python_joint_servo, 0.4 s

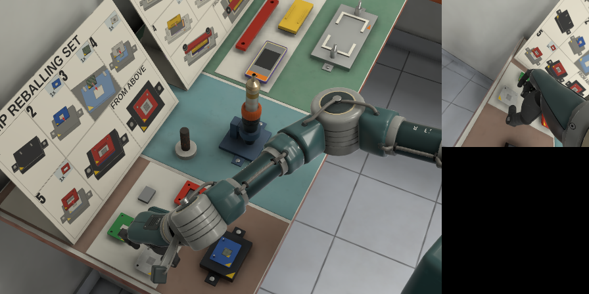R joints 76 -10 -89 78 41 -78 74, 513 278 818, -1 0 -100, 96 29 -1, 30, tips 16 16 107, 16 78 108, 6 43 74, -10 40 66, -21 39 60. Torso joints 600. Base. Camera 55 549 1900, 41 -41 -82, -71 -70 0
arm.servo_j([1.326, -0.174, -1.561, 1.353, 0.710, -1.368, 1.292])
arm.gripper.move(0.030)
arm.move_thumb(0.016, 0.016, 0.107)
arm.move_index(0.016, 0.078, 0.108)
arm.move_middle(0.006, 0.043, 0.074)
arm.move_ring(-0.010, 0.040, 0.066)
arm.move_little(-0.021, 0.039, 0.060)
torso.move(0.600)
base.move(0.000, 0.000, 0.000)

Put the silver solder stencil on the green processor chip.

arm.servo_j([1.312, -0.186, -1.570, 1.322, 0.690, -1.342, 1.291])
arm.move_thumb(0.015, 0.016, 0.107)
arm.move_index(0.016, 0.078, 0.107)
arm.move_middle(0.006, 0.044, 0.074)
